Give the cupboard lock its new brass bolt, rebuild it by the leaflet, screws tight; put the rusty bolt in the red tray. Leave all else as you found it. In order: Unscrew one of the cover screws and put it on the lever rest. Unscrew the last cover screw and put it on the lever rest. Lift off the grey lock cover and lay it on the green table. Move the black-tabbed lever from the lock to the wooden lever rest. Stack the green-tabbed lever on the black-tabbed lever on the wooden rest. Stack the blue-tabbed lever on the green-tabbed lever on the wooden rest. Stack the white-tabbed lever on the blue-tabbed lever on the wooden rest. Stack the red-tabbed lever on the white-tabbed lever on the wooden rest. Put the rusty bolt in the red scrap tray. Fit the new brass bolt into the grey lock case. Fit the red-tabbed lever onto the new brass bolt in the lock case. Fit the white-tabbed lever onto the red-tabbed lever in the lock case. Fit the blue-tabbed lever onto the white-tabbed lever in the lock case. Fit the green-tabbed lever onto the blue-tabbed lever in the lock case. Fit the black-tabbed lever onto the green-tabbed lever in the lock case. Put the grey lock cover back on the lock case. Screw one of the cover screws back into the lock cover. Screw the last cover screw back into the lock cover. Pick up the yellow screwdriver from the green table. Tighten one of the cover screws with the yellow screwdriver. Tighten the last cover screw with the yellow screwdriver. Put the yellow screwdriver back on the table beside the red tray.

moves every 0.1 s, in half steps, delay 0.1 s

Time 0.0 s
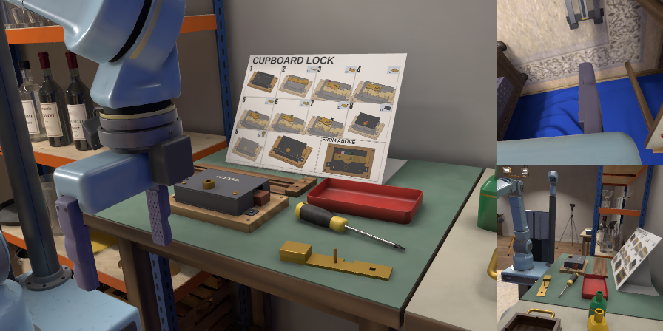C519 R474550345500600500557500582072e405480385

hold
B505500500
B517500500
B532500500
B544500501
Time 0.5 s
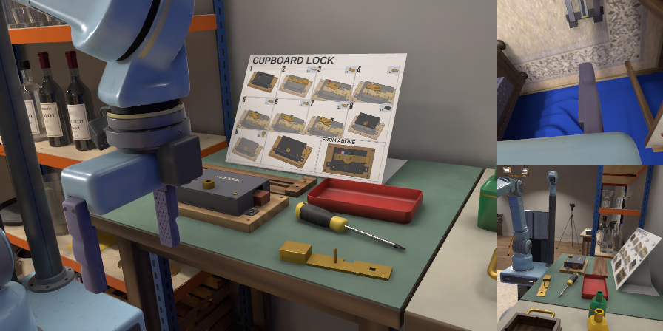C519 R477549342500600500557500582072e408480383

B549500501
B547499500
B537499500
B523500500
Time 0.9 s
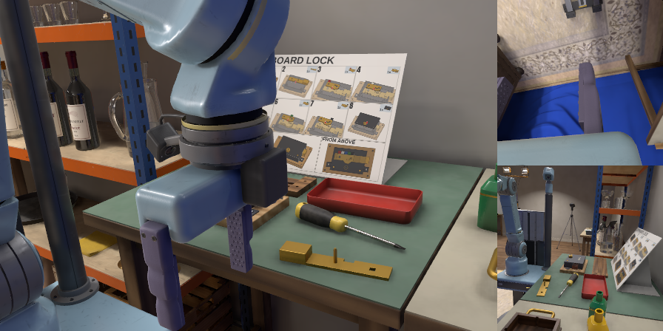C519 R494550330500600500557500582072e424480372

B507500502
B499500507
B498500515
B499500525
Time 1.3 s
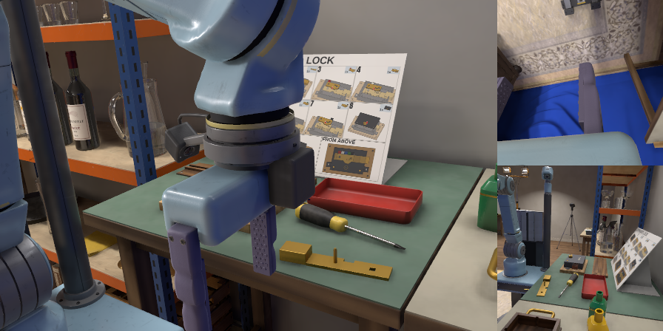C519 R498549330500600500556500583072e429480368

B500500535
B500500542
B501500550
B501500558
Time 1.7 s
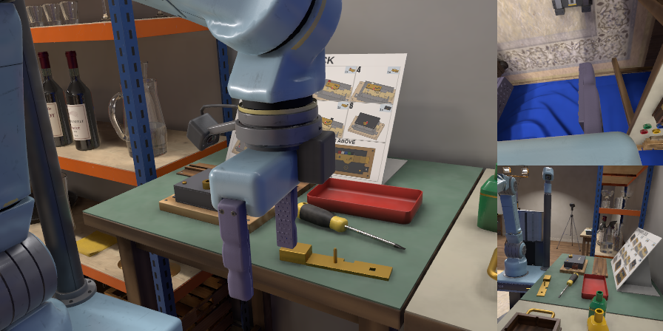C519 R504550342500600500546500589072e431480372

B500500563
B500500568
B500500574
B500500578
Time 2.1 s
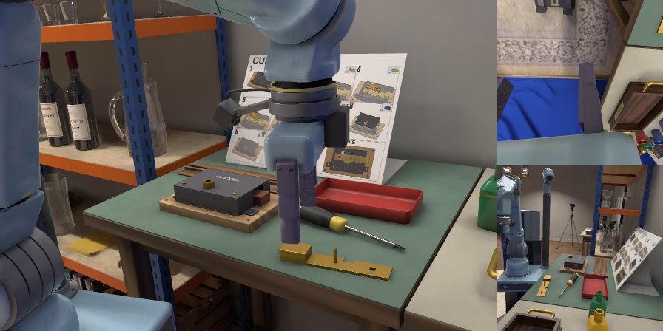C519 R511550364500600500528500596072e434480379

B500500580
B500500580
B500500580
B500500580
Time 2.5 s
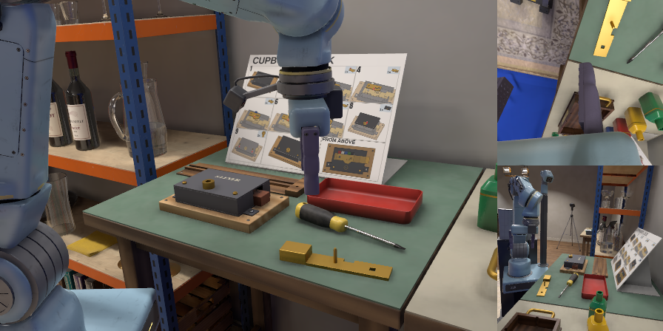C519 R514550393500600500504500600072e435480388

B500500577
B500500574
B500500571
B500500567
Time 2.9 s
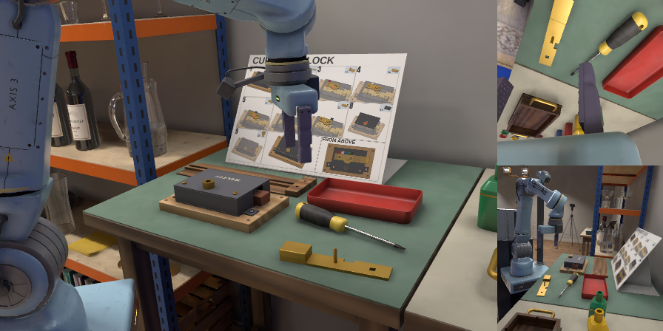C519 R510550420500600500481500598072e435480397

B500500560
B500500554
B500500545
B500500538
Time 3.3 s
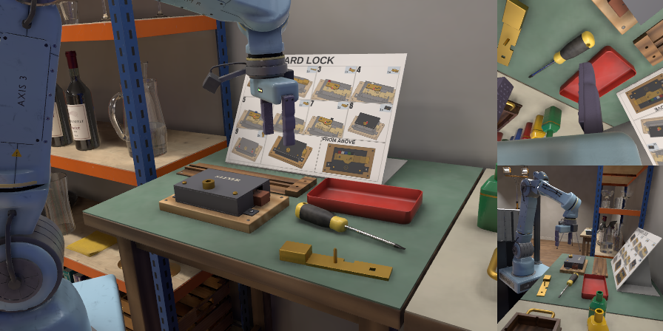C519 R503550440500600500464500593072e433480405

B500500529
B500500520
B500500510
hold
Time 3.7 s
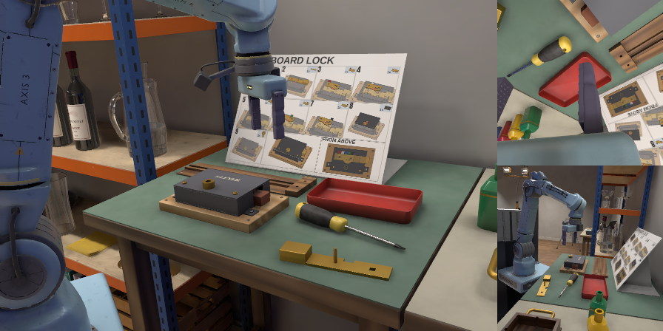C519 R499550448500600500456500590072e431480408

hold
R485508508500500500460
R466516517500500500460
R437526527500502500460
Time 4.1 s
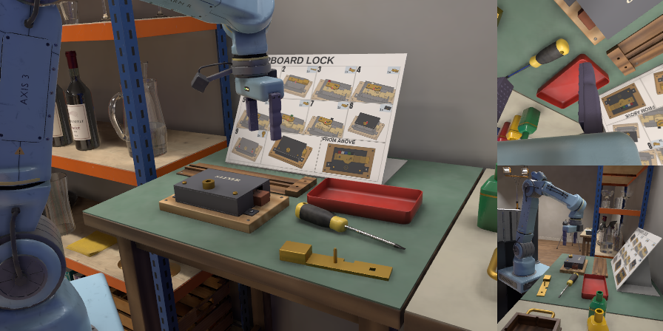C519 R497551449500600500456500590069e431480408

R418536535500502500460
R402542545500502500465
R402544545
R404544541
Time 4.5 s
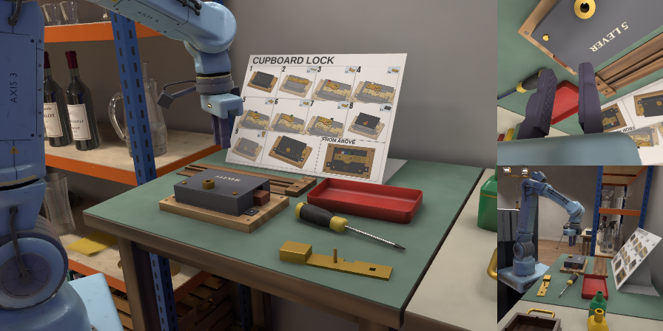C519 R479559457500600500458500591018e423479407

R410540539
R434528530500502500500
R456518520
R478510510
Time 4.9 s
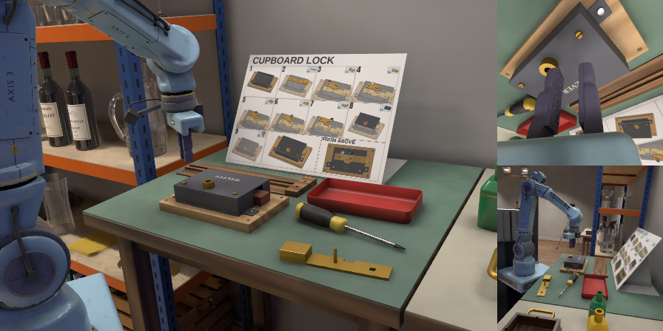C519 R463566464500600500458500591017e419478407

hold
hold
hold
R501510498
R501522498
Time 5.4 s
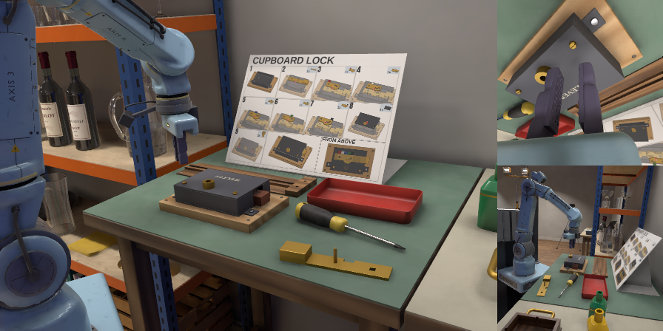C519 R460568466500600500459500591017e418478407

R501536498
R501542498
R500540500
R500530500
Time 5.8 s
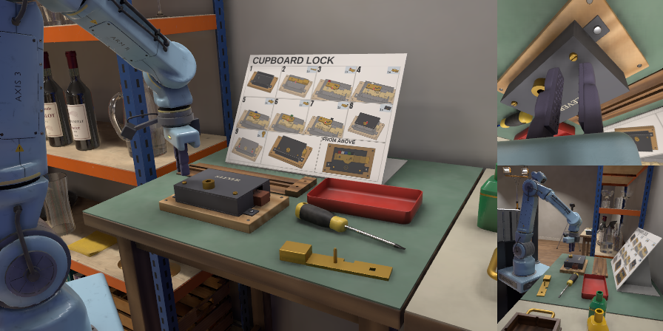C519 R460575465500600500459500591017e421479410

R501518496
R502506494
hold
R501500498
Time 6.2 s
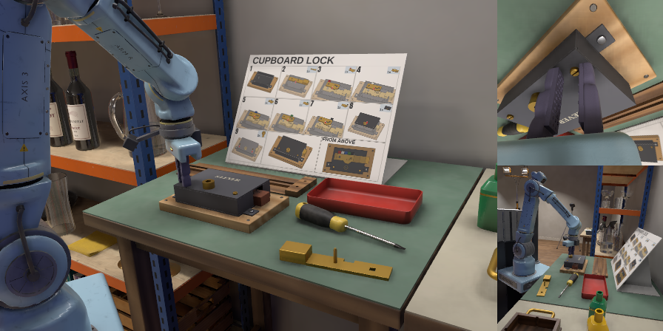C519 R460579465500600500459500591017e423479411

R501500498500500500483
hold
hold
hold
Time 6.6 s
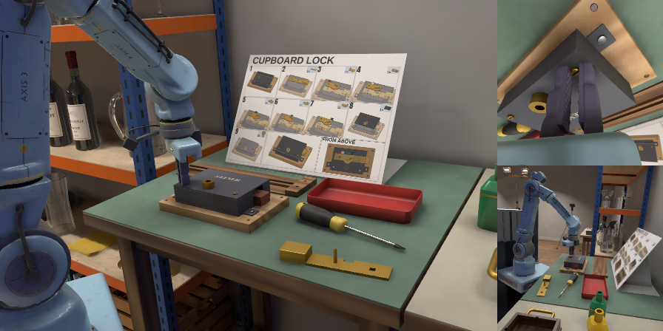C519 R460579464500600500459500591009e423479411

hold
hold
hold
hold
R500500500500476500500
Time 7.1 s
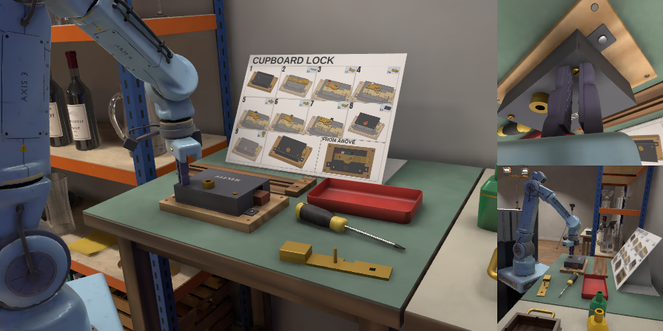C519 R460579464500600500459500591008e423479411

R498500499500450500500
R499500497500430500500
R499500497500418500500
R499500497500414500500
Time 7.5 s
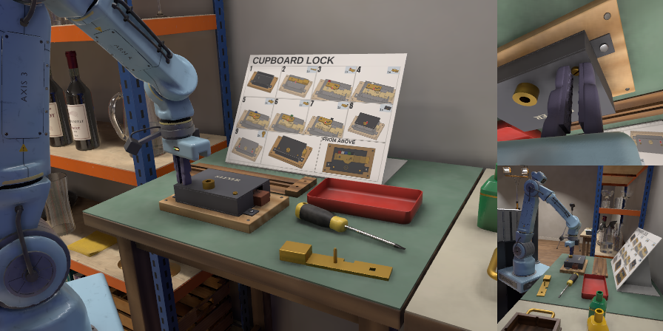C519 R460579464500600500426500567008e423479411

R499500497500420500500
R499500497500450500500
hold
hold
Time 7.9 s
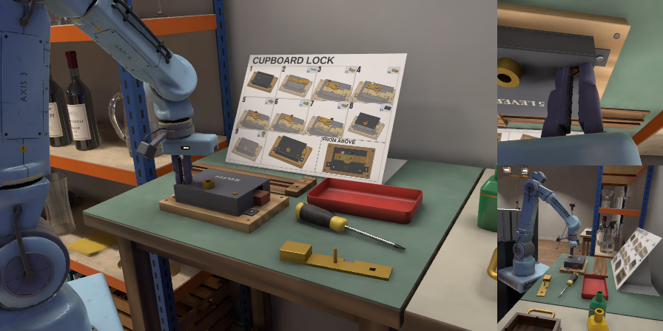C519 R460579464500600500404500526008e423479410

hold
R500500500500500500510
R500500500500500500505
hold
hold
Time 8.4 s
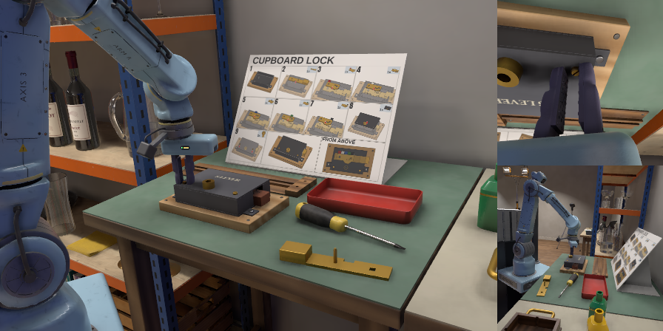C519 R460579464500600500404500526013e423479410

R501500503
R499500510
R502500513
R509500505
R509500490
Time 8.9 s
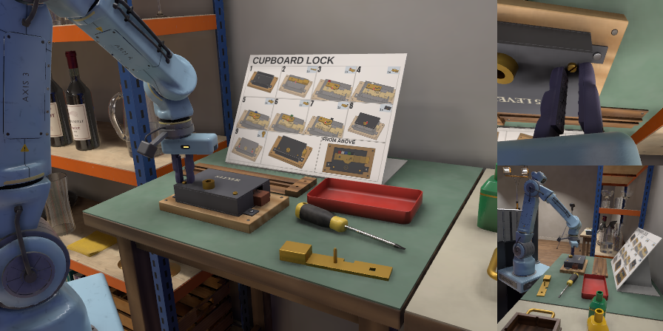C519 R460579465500600500404500527013e424480411

R502500473
R495500469
R486500483
R489500507
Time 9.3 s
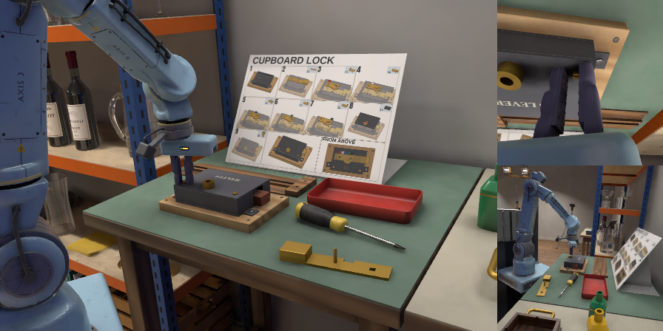C519 R459579462500600500404499526013e422479409

R497500530
R511500533
R519500514
R514500490
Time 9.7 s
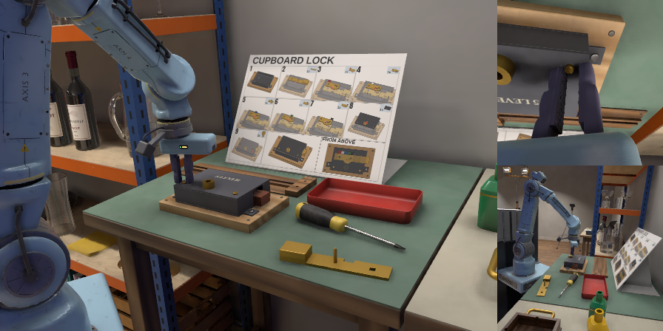C519 R459579466500600500404500527013e424480411

R501500469
R492500466
R487500481
R489502507
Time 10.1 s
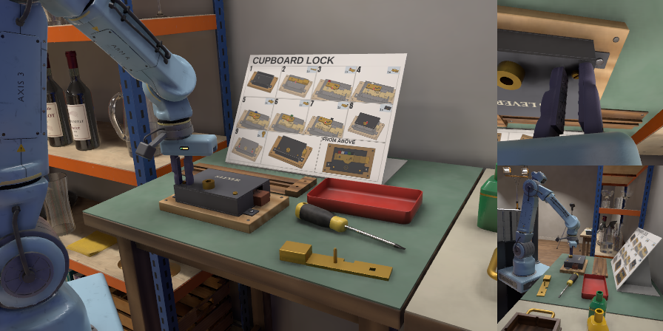C519 R460579463499600500404499526013e422479409

R497500530
R511500531
R518500516
R514500490
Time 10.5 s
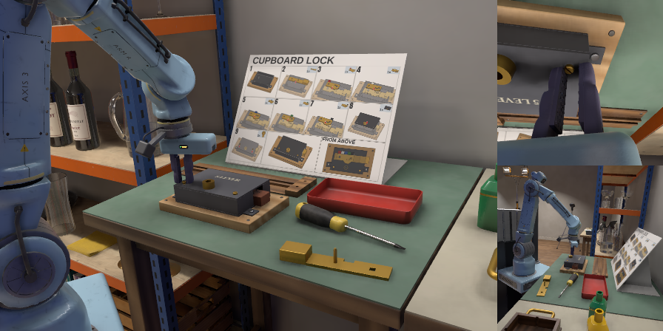C519 R459579465500600500404500527014e424480411

R501500469
R492500464
R486500483
R489500509
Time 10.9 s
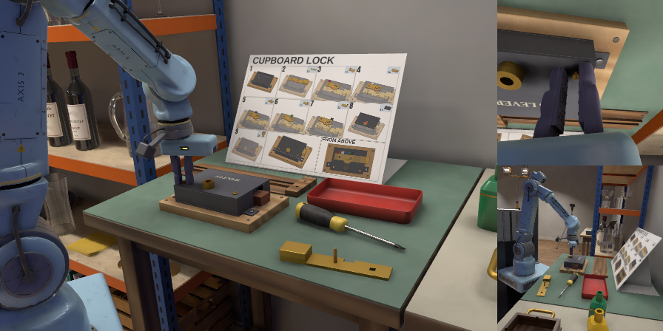C519 R459579462500600500404500526013e422479409

R497500529
R511502531
R518502516
R514500490
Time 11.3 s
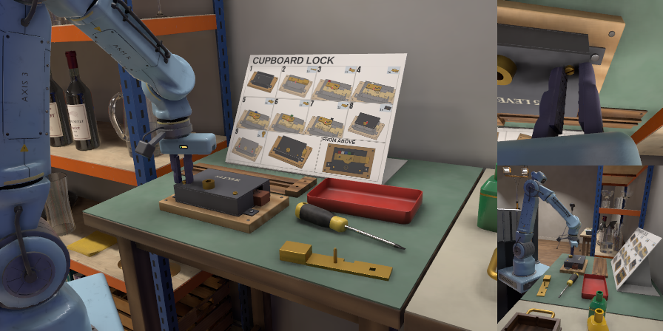C519 R459579466500600500404500527013e424480411

R501498469
R492500466
R486500483
R487500507
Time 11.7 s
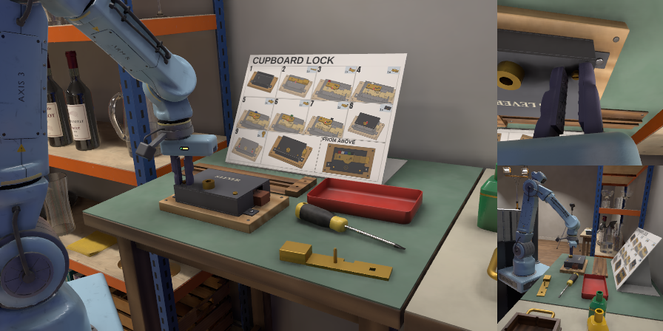C519 R459579462500600500404500527013e422479409

R497500529
R511500531
R519500514
R515500492
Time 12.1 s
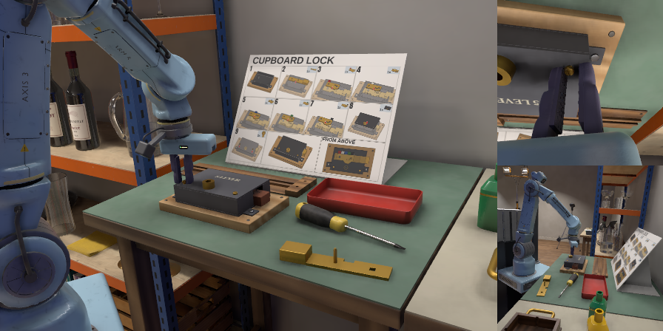C519 R459579466500600500404500527013e424480411

R503500470
R492500464
R485500481
R489500509
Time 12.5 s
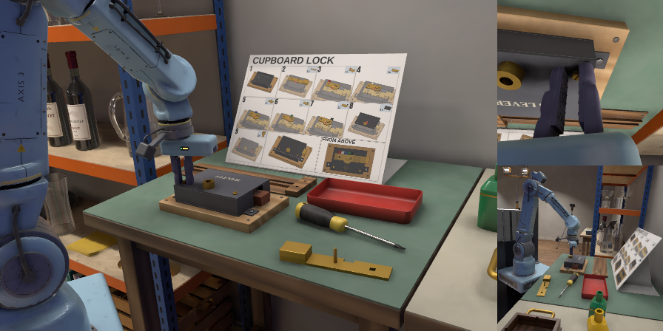C519 R459579462500600500404500526013e422479409

R499500531
R511500531
R519500514
R514500490
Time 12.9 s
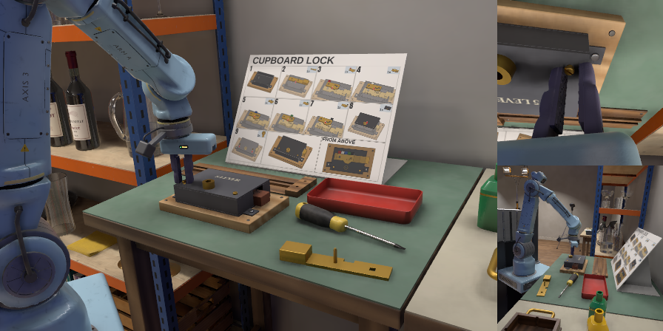C519 R459579466500600500404500527013e424480411

R501500469
R494500465
R486500483
R487500507
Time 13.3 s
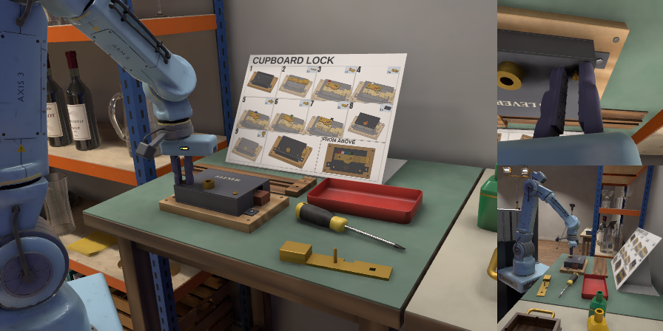C519 R460579463499600500404499526013e422479409

R496500526
R504500528
R503502518
hold
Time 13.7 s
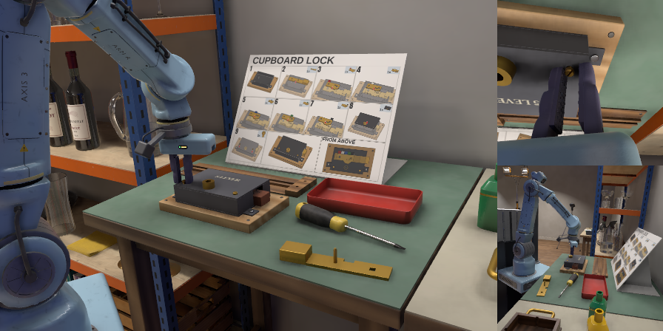C519 R459579465500600500404500527014e423479411

R497500501
hold
hold
hold
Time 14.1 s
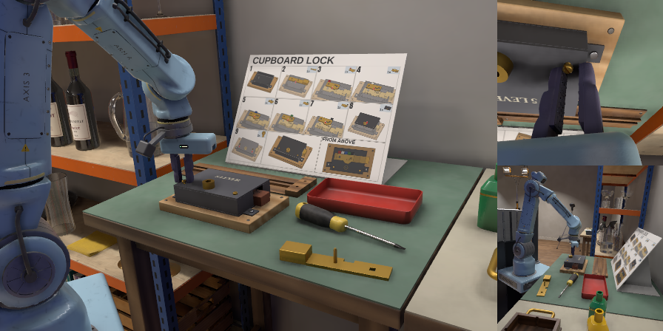C519 R459579466500600500404500527014e424480411

R507500498
R517500493
R510500480
R497500470
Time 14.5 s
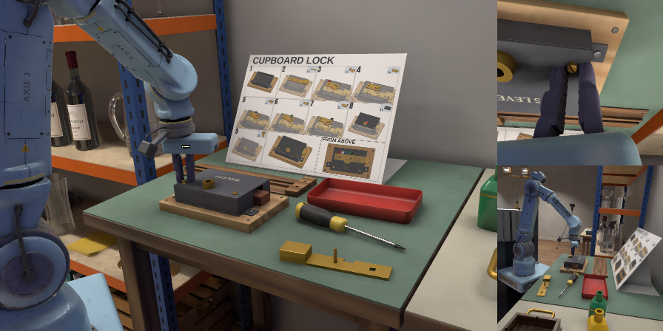C519 R460579465500600500404500527013e424480411

R491500476
R486500498
R491500522
R505500533
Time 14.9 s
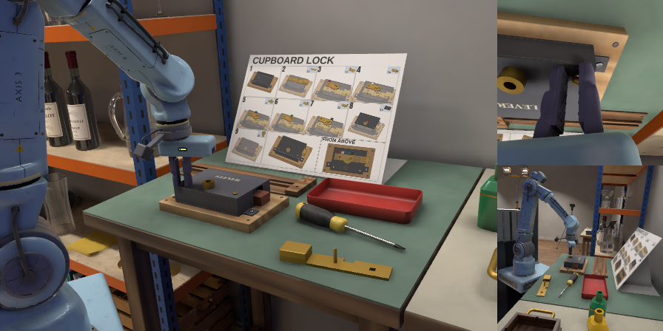C519 R459579461500600500404500527013e421479409

R516502522
R516500501
R508500480
R496500465
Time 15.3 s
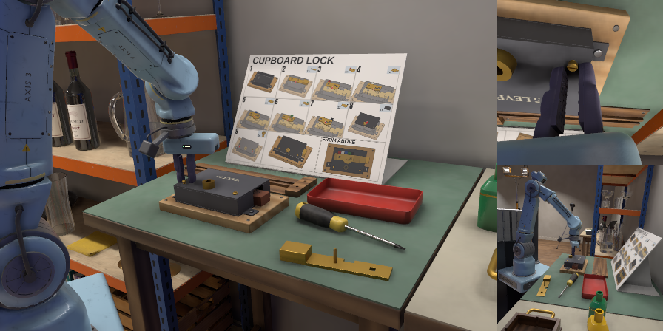C519 R460579466500600500404500527013e425480412

R489500474
R487498496
R490500518
R501500530
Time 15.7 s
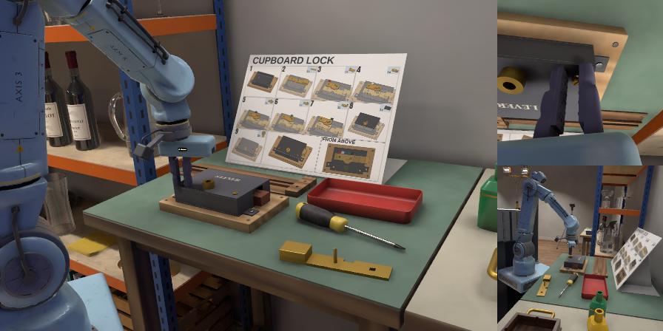C519 R458579462500600500404500527013e421479409

R510500522
R509500505
R507500492
R502500488
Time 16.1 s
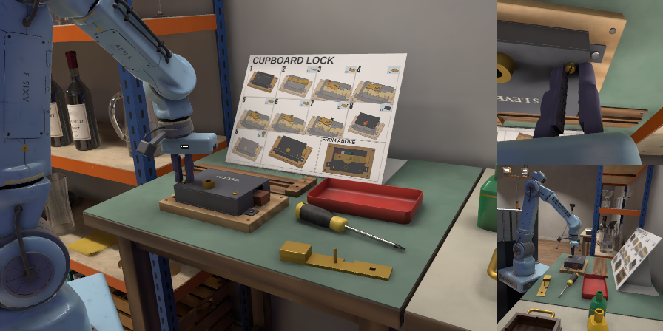C519 R460579465500600500404500527013e424480411

R499498489
hold
R503500499
R502500501500500500487
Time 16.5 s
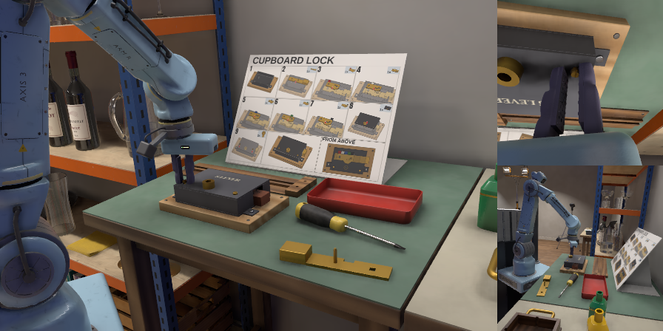C519 R460579464500600500404500527013e423479410

hold
hold
R501500498
hold
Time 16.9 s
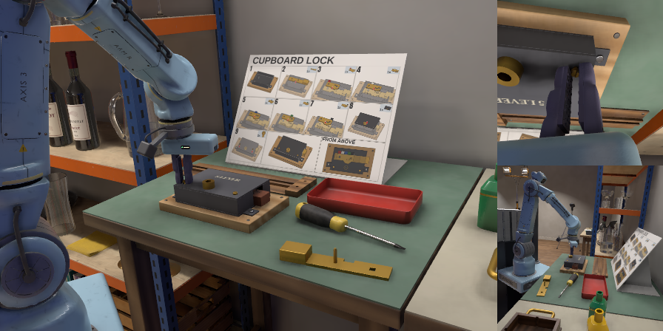C519 R460579464500600500404500527009e423479410

hold
hold
R500498500
R500494500
hold
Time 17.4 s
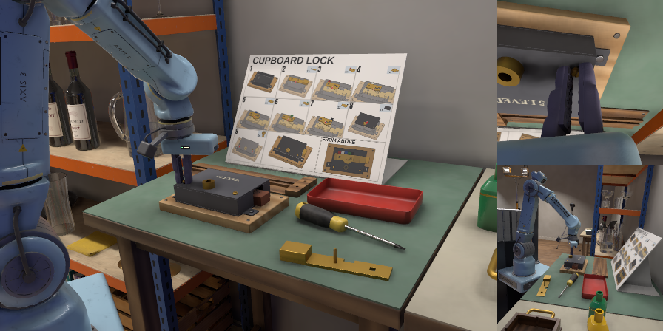C519 R460579464500600500404500527008e423479410

hold
hold
R500494500
R500486500
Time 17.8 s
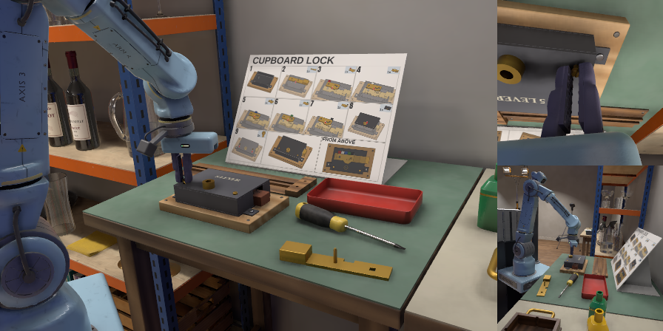C519 R460578464500600500404500527008e423479410

R500484500
R504486501
R524484505500504500500
R549480511500508500500
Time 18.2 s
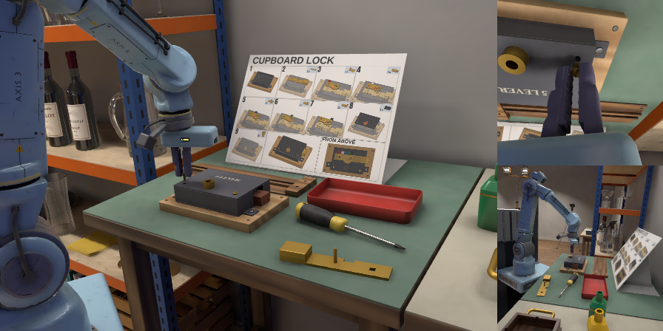C519 R461574464500600500404500527008e421479409

R578486518500514500500
R598496522500518500500
R608502523500518500500
R610502523500518500500
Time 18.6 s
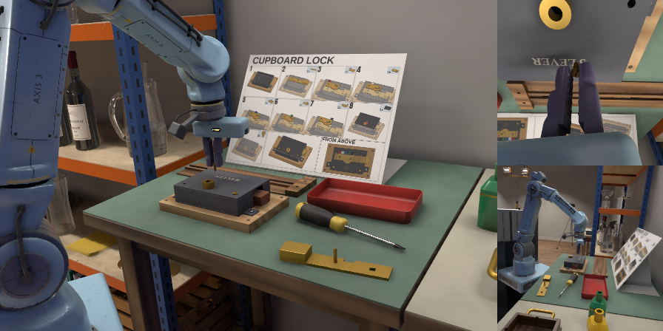C519 R476572467500600500407500536008e431481413

R608500523500520500500
R607502525501520498500
R609502525501518498500
R602508523500518500500
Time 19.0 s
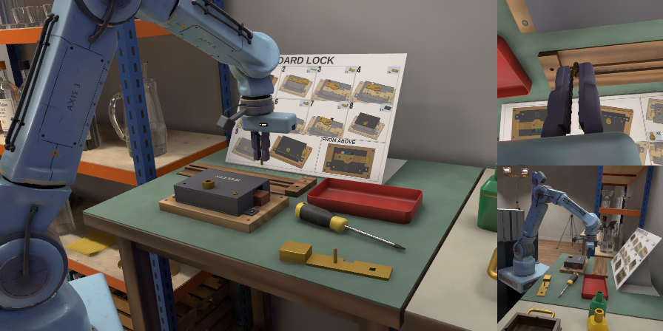C519 R503572473500600500414500550008e447488421

R579532516500514500500
R549556511501508498500
R524554505501504498500
R508540502
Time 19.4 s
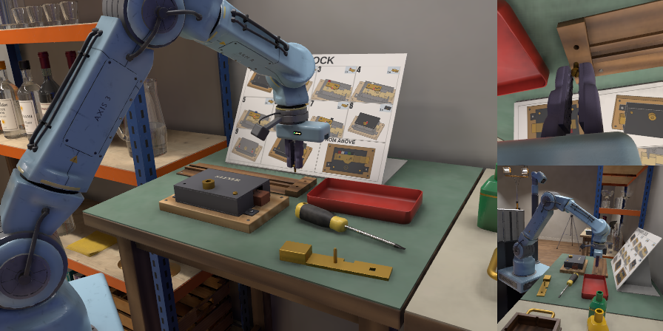C519 R518580477500600500418500558008e460497428

R500520500
hold
hold
hold
hold
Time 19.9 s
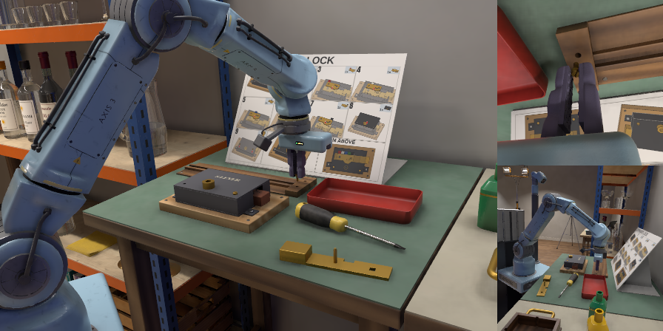C519 R518584477500600500418500558008e462498429

hold
R497500501
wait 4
R500504500
R500510500
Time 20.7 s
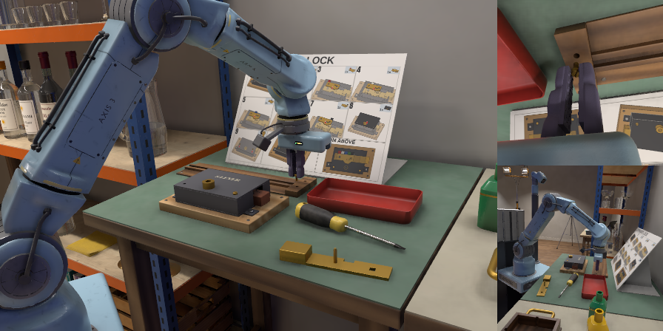C519 R518584477500600500418500558008e462498429

R502512501
R502510501
R502510501
R500512500
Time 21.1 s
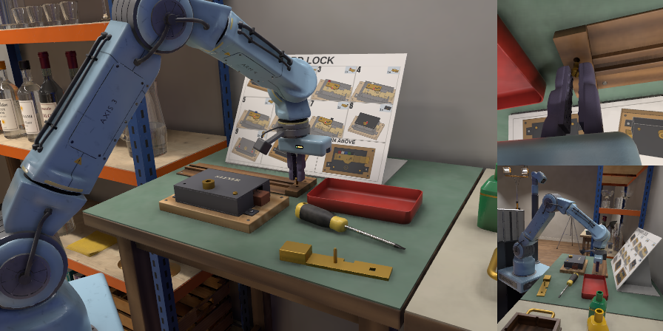C519 R518586477500600500418500558008e463499430

R500512500
R500512500
R500512500
R500510500
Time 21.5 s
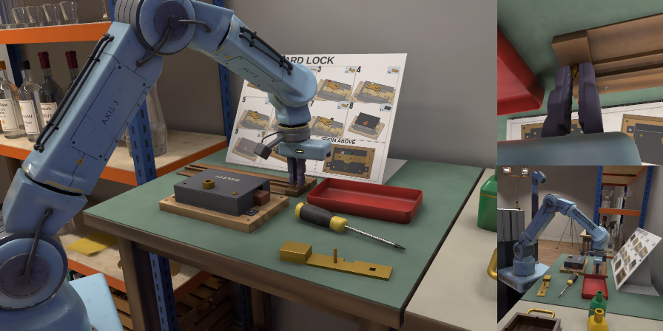C519 R518589477500600500418500558008e464500430

R500506500
hold
hold
R500500500
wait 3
R500500500500500500510
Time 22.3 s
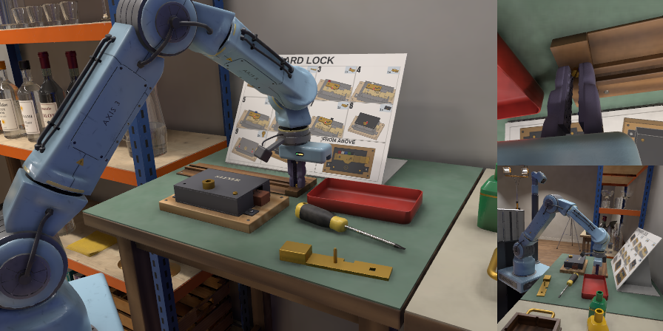C519 R518590477500600500418500558008e464500430

R500500500500500500507
hold
hold
R500496500
